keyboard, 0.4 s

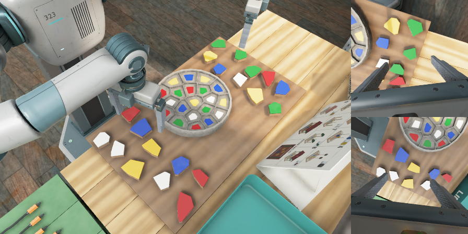R -104 667 418, 0 100 1, 90 1 -43, 128. L 281 726 854, -1 100 0, 35 0 94, 128. Base. Camera 879, 0 84 54, 100 0 0

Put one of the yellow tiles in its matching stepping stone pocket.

R> d17 f39 s6 e16
